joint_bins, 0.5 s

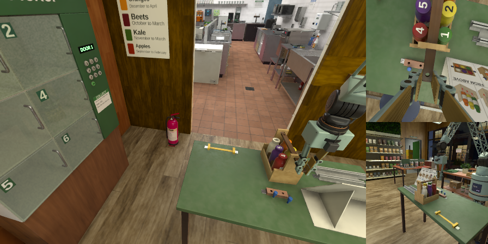R joints 16 32 116 0 32 -21, 672 -186 208, 0 0 -100, 9 -100 0, 23. Torso joints 147. Base. Camera 65 231 814, 79 20 -57, 24 -97 0

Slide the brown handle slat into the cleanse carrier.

127 130 123 128 131 129 0 128 128 128 128
